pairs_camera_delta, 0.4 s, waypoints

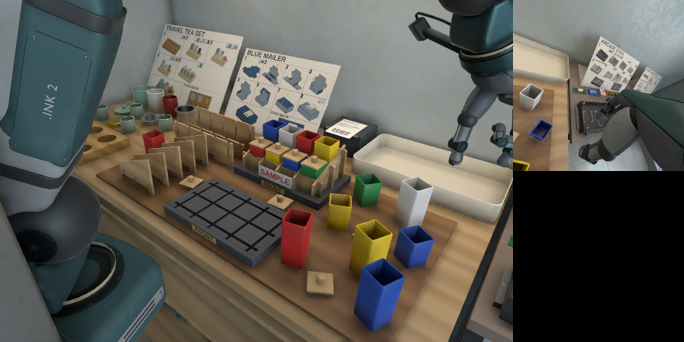R 307 -20 489, -11 87 48, 99 3 15, 38, tips 15 10 124, 16 82 125, 6 44 74. Base. Camera 498, 0 -86 -51

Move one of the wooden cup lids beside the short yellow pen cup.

position x=-71 y=-25 z=+52 rotation rx=-2.3 ry=-11.9 rz=+2.0 grip=-22 thumb thumb_x=+0 thumb_y=+16 thumb_z=+0 index index_x=+0 index_y=-12 index_z=+0 middle middle_x=+0 middle_y=+0 middle_z=+0
